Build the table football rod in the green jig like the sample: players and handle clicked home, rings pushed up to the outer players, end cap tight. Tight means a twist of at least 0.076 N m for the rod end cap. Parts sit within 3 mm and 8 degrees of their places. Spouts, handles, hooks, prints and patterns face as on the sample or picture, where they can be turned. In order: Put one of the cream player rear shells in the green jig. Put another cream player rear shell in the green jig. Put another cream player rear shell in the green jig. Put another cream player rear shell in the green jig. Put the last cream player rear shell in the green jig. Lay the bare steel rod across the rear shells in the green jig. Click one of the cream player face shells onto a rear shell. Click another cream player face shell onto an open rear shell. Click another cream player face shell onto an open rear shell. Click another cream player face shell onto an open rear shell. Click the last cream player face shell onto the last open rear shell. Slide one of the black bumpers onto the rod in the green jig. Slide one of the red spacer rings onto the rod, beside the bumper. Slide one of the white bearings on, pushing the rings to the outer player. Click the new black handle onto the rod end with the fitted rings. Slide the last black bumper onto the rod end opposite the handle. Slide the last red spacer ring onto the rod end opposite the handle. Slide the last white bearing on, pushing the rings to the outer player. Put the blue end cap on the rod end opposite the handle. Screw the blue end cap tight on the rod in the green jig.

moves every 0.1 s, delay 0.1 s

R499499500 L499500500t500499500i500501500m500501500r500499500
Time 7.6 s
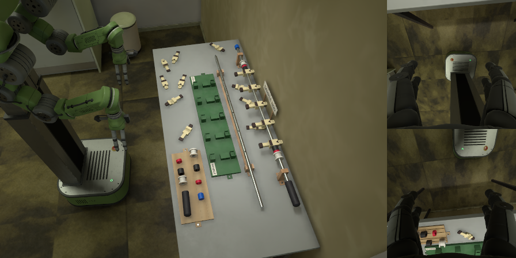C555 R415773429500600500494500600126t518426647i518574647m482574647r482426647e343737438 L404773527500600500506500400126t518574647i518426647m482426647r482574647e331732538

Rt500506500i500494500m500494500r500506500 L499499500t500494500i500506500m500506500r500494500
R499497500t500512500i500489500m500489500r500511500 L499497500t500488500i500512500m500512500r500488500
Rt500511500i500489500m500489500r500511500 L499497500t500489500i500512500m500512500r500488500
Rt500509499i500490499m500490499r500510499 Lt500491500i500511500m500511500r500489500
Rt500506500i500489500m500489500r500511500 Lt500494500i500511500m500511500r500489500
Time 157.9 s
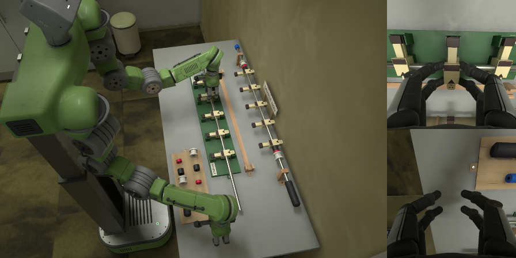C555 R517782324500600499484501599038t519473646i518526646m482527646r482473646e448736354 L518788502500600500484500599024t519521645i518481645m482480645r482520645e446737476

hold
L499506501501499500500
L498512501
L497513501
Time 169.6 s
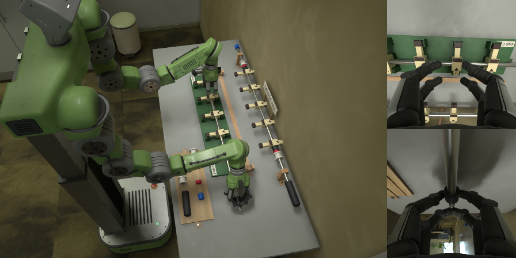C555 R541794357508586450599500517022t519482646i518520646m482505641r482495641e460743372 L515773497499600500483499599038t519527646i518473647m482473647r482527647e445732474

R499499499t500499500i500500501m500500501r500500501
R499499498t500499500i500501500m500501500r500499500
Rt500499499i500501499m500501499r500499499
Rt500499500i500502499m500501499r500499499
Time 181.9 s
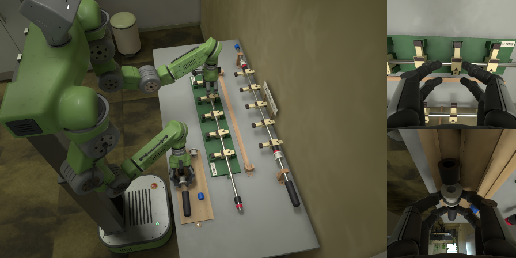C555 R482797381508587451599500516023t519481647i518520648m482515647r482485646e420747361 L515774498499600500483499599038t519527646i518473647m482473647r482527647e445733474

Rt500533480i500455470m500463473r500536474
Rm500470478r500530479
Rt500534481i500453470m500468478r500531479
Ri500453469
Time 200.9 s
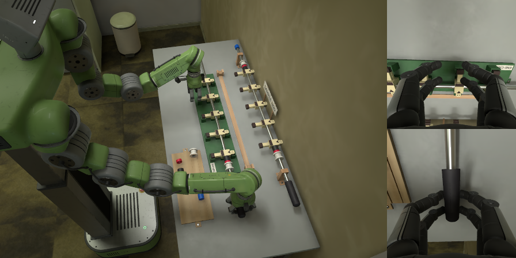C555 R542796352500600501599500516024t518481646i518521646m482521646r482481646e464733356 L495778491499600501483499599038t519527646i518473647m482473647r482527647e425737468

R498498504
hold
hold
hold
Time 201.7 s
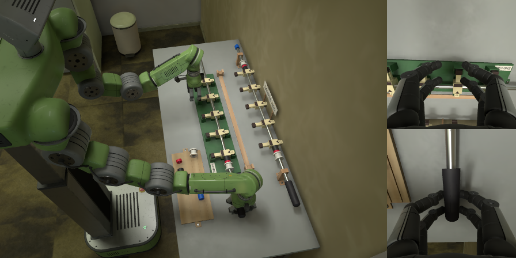C555 R542795352500600502599500517026t518480646i518521646m482521646r482480646e465732355 L495778492499600501483499598038t519527646i518473647m482473647r482527647e425737469

Rt501499500i500501500m500501500r500499500
R499499500500500500500t500498500i500502500m500502500r500499500
Rt500494500i500506500m500506500r500494500
Rt500494500r500493500
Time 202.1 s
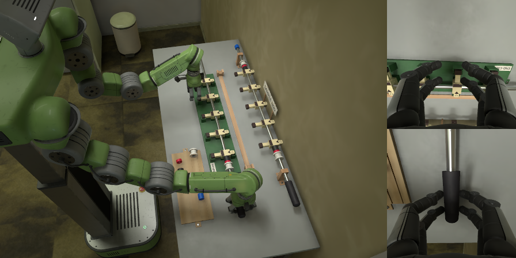C555 R542795353499600502599500517030t519477646i518524646m482523646r482477646e465732356 L495778493499600500483499598038t519527646i518473647m482473647r482527647e425737469

Ri500504500
Rr500498500 Li500499500m500499500
R498489500 L497501490502495500500
R498475499 L495502476504489500500
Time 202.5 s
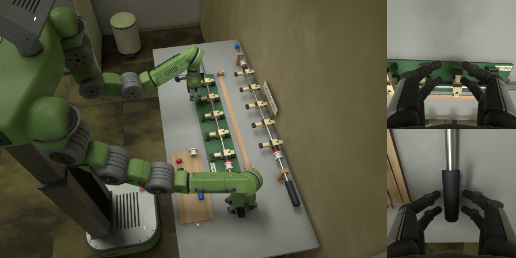C555 R542795353499600502599500517041t518472646i518529647m482529646r482471646e465732355 L495778493499600500483499598038t519527646i518473647m482473647r482527647e425737468

R489471487 L492504460506481500500
R477475469 L490505448508475500500
R467481456e490506491 L488506440509472499500e488506475
R465484451 L488506438510471498500
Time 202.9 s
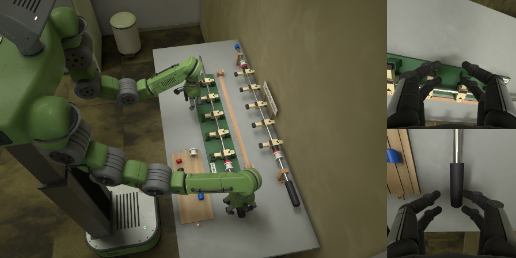C555 R538785347500600502599500517041t519471646i518529647m482529646r482471646e461733353 L493780478498600509458491590039t519527646i518472647m482473647r482527647e421741461

R463486451 L489507438510471497500
R463487451 L489508439510471496500
R464485451 L490507440510472495500
R464486452 L490507440510472494500
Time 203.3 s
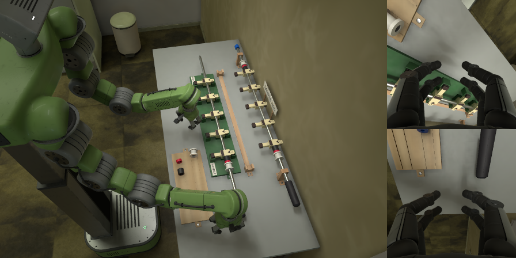C555 R523779326501600503599499517041t519471646i518529647m482529646r482471646e451736345 L488783452496597523425481563039t519527646i518472647m482472647r482527647e417743451

R468488458 L489507440510472493500
R474490466 L488507440510472491500
R483493480 L488507440510473490500
R493497492 L489507441510473490500
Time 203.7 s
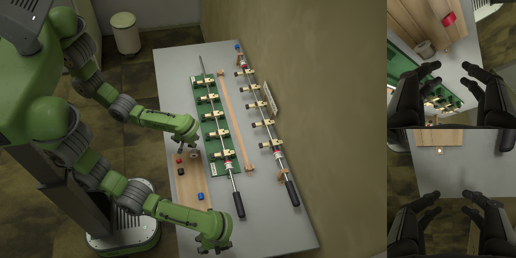C555 R510774309500600503599499517041t519471646i518529647m482529646r482471646e444735339 L484786426493593537405483525039t519527646i518472647m482472647r482527647e421740439

L490506446510475490500
L491505453508479491500
L494503468505486493500
L496501485502493496500
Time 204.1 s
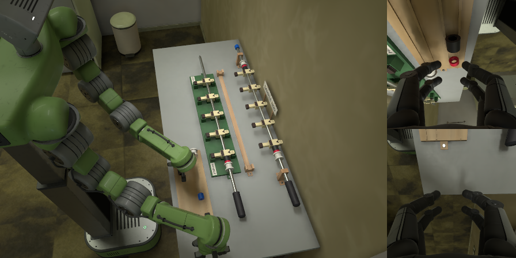C555 R509774306500600502599500517041t519471646i518529647m482529646r482471646e444734338 L480789403491587548401496488039t519527646i518472647m482472647r482527647e427734423

L497500496
L498499500499499500500
R498498502
hold
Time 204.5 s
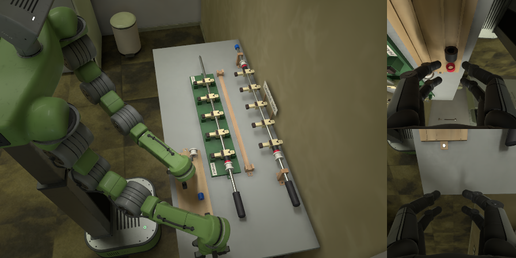C555 R509773306500600502599500517041t519471646i518529647m482529646r482471646e443734339 L479790398491586550402500481039t519527646i518472647m482472647r482527647e428733420

hold
hold
hold
hold
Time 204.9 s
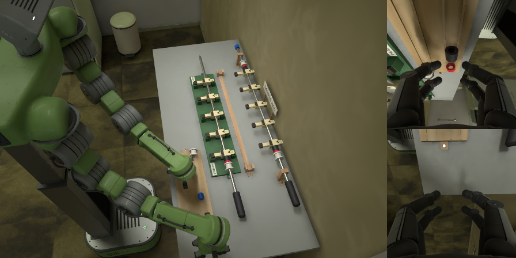C555 R509774306499600502599500517041t519471646i518529647m482529646r482471646e443734339 L479790398490586550402500481039t519527646i518472647m482472647r482527647e428732420

L498499502
R498498502 L498499503
hold
L498499501
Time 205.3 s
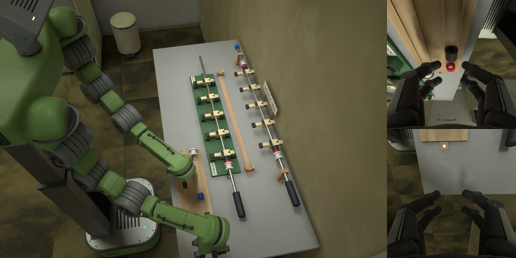C555 R509773307499600502599500517041t519471646i518529647m482529646r482471646e443734339 L479790399490586549402500481039t519527646i518472647m482472647r482527647e428733420

L498499501
hold
L499502501
L499509502
L500515503
L500515502
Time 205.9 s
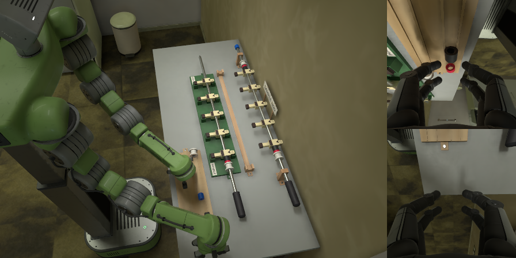C555 R509773307500600502599500517041t519471646i518529647m482529646r482471646e443734339 L479791399490586550402500481039t519527646i518472647m482472647r482527647e428734420

L499512501
R499499501 L498509501
L498506501
hold
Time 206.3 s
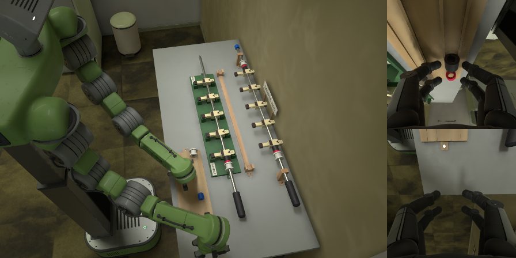C555 R509773307499600502599500517041t519471646i518529647m482529646r482471646e443734339 L479797399490586550402500481039t519527646i518472647m482472647r482527647e428737420

hold
L499499501t500499500i500501500m500501500r500499500
Lt500494500i500507500m500507500r500493500
Lt500489500i500512500m500512500r500488500
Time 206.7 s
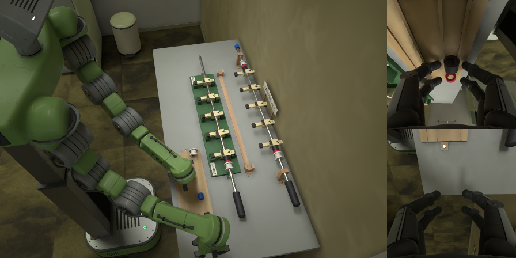C555 R509773307500600502599500517041t519471646i518529647m482529646r482471646e443734339 L479798399490586550402500481038t519527646i518473647m482473647r482527647e428737420

Lt500489500i500512500m500512500r500488500
Lt500494498i500509497m500509497r500491497
Lt500482492i500527487m500524488r500476488
Lt500471484i500542474m500536476r500464476
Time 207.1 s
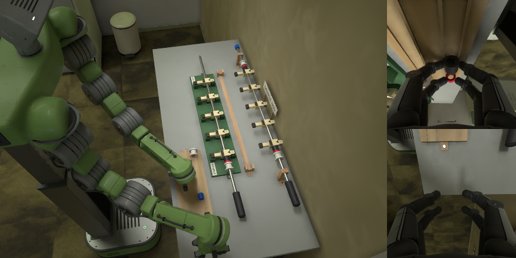C555 R509773307500600502599500517041t519471646i518529647m482529646r482471646e443734339 L479798399490586549402500481025t519520647i518480647m482486645r482513645e428737420

Lt500467481i500545470m500535475r500465475
Lt500465480i500547469m500531478r500469478
hold
Lm500530479
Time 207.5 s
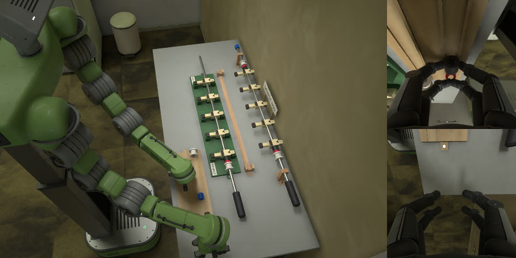C555 R509773307500600502599500517041t519471646i518529647m482529646r482471646e443734339 L479798399490586550402500481022t519518646i518481646m482495640r482504640e428737420

Lt499466481
L499490506500500499500
L500479513
L502478531500500498500
L505485552501500497500
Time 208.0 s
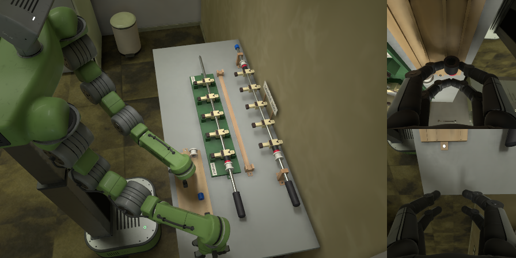C555 R509773307499600502599500517041t519471646i518529647m482529646r482471646e443734339 L480793403491587549402501481022t518518646i518481646m482495640r482504640e427737422

L506491565501500496500
L506494569501500496500
L506496569502501496500e482512532
L507496569502501496500e483511529
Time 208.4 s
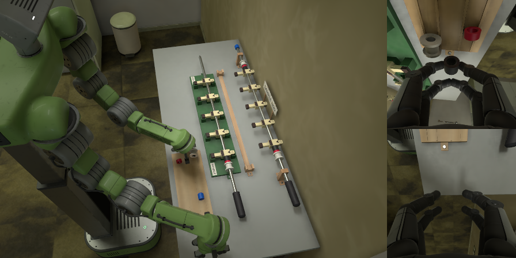C555 R509773307499600502599500517041t519471646i518529647m482529646r482471646e443734339 L482789429496587549402506482022t518518646i518481646m482495640r482504640e420741436

L507496568502500496500e485511526
L507497568502500496500e486511523
L507496569502500495500
L507496569502500495500
